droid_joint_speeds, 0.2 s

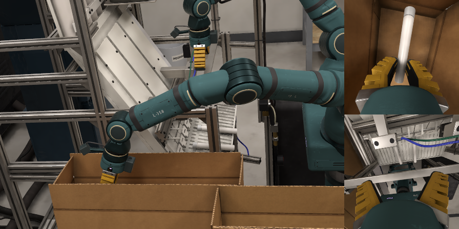R joints -11 26 14 100 -27 66 38, 510 -58 1098, 0 0 -100, 0 -100 0, 87. L joints 21 54 11 58 -37 46 0, 743 396 938, 34 9 -94, 0 -100 -10, 19. Torso joints 95. Camera 267 1509 1829, 20 -84 -50, -98 -16 -12

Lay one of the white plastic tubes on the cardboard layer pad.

[0.00, 0.01, 0.00, -0.01, 0.00, 0.00, 0.00, 0.00, 0.04, 0.26, -0.02, -0.22, 0.00, -0.07, -0.06, 0.83, 0.000]
